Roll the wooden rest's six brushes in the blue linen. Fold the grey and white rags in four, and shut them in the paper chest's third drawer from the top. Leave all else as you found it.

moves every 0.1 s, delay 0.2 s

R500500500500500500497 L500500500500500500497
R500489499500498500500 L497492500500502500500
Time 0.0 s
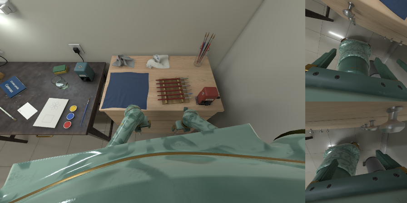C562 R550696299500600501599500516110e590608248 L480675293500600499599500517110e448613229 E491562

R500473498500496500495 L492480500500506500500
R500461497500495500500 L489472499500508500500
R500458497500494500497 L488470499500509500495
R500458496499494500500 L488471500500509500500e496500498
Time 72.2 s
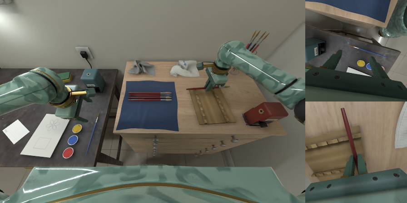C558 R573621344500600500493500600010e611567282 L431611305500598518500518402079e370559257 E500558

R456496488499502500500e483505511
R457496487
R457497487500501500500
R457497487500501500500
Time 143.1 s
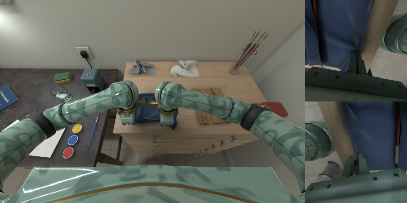C558 R514628300500600500500500600016e584586286 L478628301500600500500500400002e410589281 E500558

R500492500
R500485503500500500496
R500481505
R500482507500500500494
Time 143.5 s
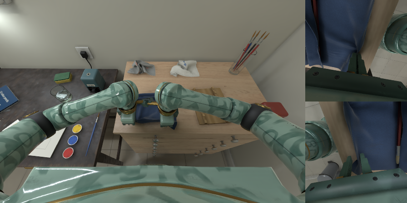C558 R514627300500600500500500600024e584586287 L478628301500600500500500400002e410589281 E500558

R499487517500501500496
R498492529500500500494e492495506
R497495536e489498505
R497497537500500500497e488498506
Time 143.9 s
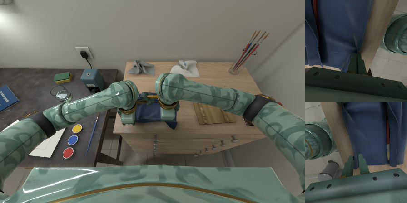C558 R514620304500600501501499600016e584580292 L478628301500600500500500400002e410589281 E500558

R497497537e487497506
R497496537e485496506
R497495537e484496506
R497496537501500500497
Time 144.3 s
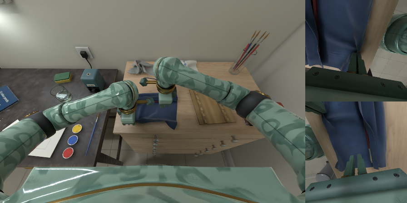C558 R513618319500600500501500600009e579578294 L478628301500600500500500400002e410589281 E500558

R497496537
R497496534
R498498522
hold
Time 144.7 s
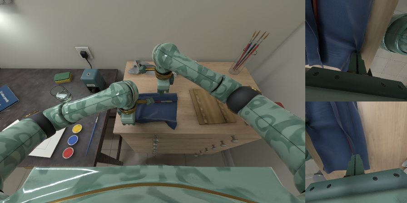C558 R511617335500600500500500600001e571576297 L478628301500600500500500400002e410589281 E500558

hold
hold
R498502502500500500513
R495504504500500500527
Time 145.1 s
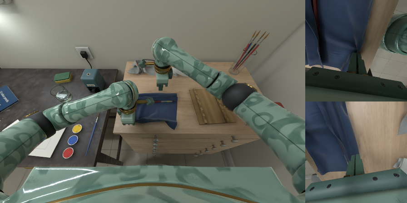C558 R511616340500600500500500600001e568575298 L478628301500600500500500400002e410589281 E500558

R494505504
R494505504500500500540
R494506504500500500540
R494506504500500500540
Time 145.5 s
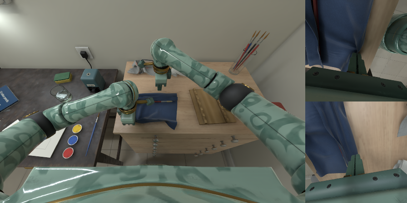C558 R509618342500600500500500600001e566575298 L478628301500600500500500400002e410589281 E500558

R494505504500500500519
R494505505501500500524
R493505504
R495506504
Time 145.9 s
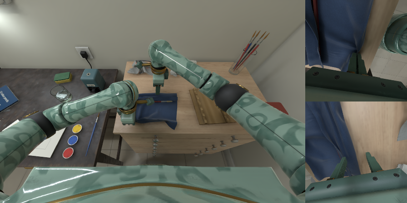C558 R507620344500600499500501600056e562576298 L478628301500600500500500400002e410589281 E500558

R497505503
R499504501
R500504499
R500505499
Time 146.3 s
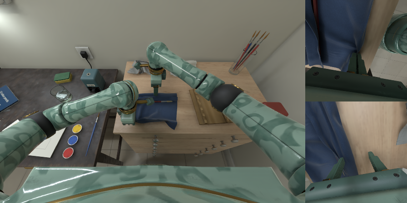C558 R505623345500600500500500600070e559576298 L478628301500600500500500400002e410589281 E500558

R500505500
R500504499
R500502497
R500501496
